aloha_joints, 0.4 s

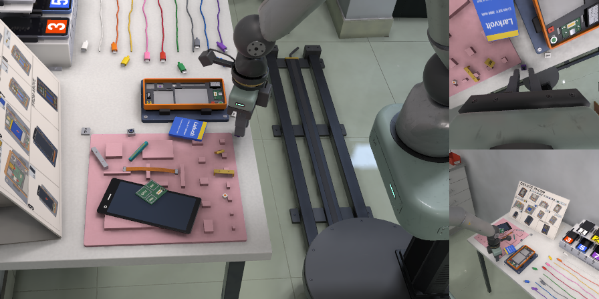R joints -3 18 -5 124 2 37 18, 444 -10 23, 0 0 -100, -37 -93 0, 18. Torso joints 414. Camera 645 898 918, -13 -68 -72, -99 10 8
[-0.052, 0.318, -0.086, 2.170, 0.043, 0.651, 0.317, 0.17, 0.414]

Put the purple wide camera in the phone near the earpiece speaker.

[-0.050, 0.326, -0.084, 2.171, 0.045, 0.645, 0.313, 0.17, 0.414]
